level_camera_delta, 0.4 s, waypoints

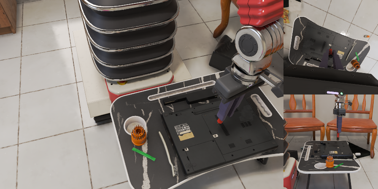R 235 592 382, 0 100 0, -88 0 -48, 16. Camera 1023, -1 79 61, 100 1 0

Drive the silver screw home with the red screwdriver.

R506540499500497499490
